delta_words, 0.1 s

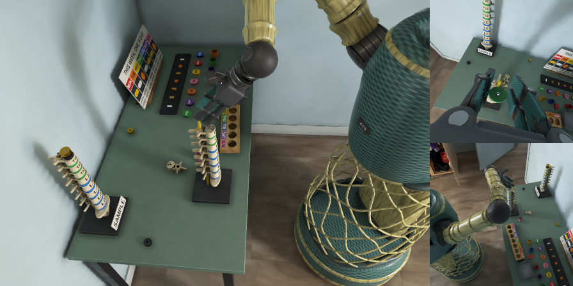R -73 660 665, -64 77 6, 9 0 100, 37. Base. Camera 1063, -5 77 64, 100 7 0

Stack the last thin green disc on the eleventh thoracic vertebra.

R down 22 close 10
